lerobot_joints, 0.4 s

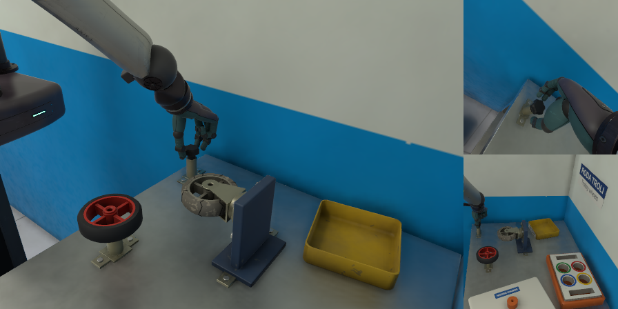R joints 21 50 52 113 -12 16 -58, 426 249 907, -1 0 -100, 14 99 0, 45, tips 15 17 125, 24 76 125, 6 77 126, -10 40 62, -21 39 58. Torso joints 716. Base. Camera 812 -351 1286, -38 79 -48, 89 45 5
{"j1.pos": 20.6, "j2.pos": 50.3, "j3.pos": 51.8, "j4.pos": 112.6, "j5.pos": -11.6, "j6.pos": 15.6, "j7.pos": -57.8, "grip.pos": 46, "thumb_x.pos": 14.6, "thumb_y.pos": 16.7, "thumb_z.pos": 124.5, "index_x.pos": 24.1, "index_y.pos": 76.1, "index_z.pos": 125.1, "middle_x.pos": 5.8, "middle_y.pos": 76.5, "middle_z.pos": 125.8, "ring_x.pos": -9.9, "ring_y.pos": 40.4, "ring_z.pos": 62.1, "little_x.pos": -21.2, "little_y.pos": 38.8, "little_z.pos": 58.1, "t1.pos": 715.8, "forward.pos": 0.0, "left.pos": 0.0, "turn_left.pos": 0.0}

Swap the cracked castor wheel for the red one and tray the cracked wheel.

{"j1.pos": 24.6, "j2.pos": 46.1, "j3.pos": 56.5, "j4.pos": 111.9, "j5.pos": -9.7, "j6.pos": 21.3, "j7.pos": -57.4, "grip.pos": 63, "thumb_x.pos": 14.6, "thumb_y.pos": 8.8, "thumb_z.pos": 124.5, "index_x.pos": 24.2, "index_y.pos": 84.3, "index_z.pos": 125.1, "middle_x.pos": 5.8, "middle_y.pos": 84.7, "middle_z.pos": 125.6, "ring_x.pos": -9.9, "ring_y.pos": 40.5, "ring_z.pos": 64.9, "little_x.pos": -20.7, "little_y.pos": 38.8, "little_z.pos": 59.4, "t1.pos": 715.8, "forward.pos": -0.2, "left.pos": -0.1, "turn_left.pos": 0.0}
